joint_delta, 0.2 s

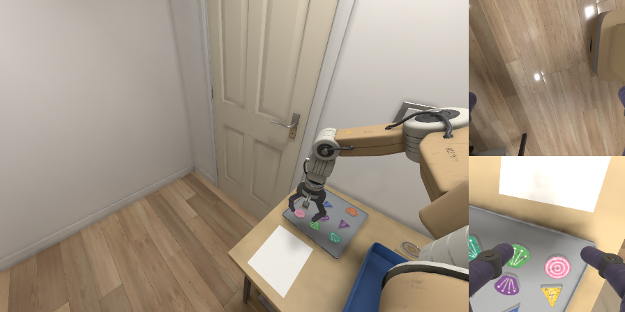R joints 100 67 -125 96 -64 1 94, 329 -481 112, -1 1 -100, 91 42 -1, 61, tips 0 -39 146, 0 39 147. L joints 131 23 78 107 71 33 -140, 136 615 339, 0 0 -100, 0 -100 0, 126, tips 0 75 146, 0 -74 147. Torso joints 549. Base. Head -30 35. Camera 94 -44 675, 71 -41 -58, -50 -87 0

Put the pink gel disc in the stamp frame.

R429443490331571557415475t500512498i500480497 L500500499501500500499500 B500500500
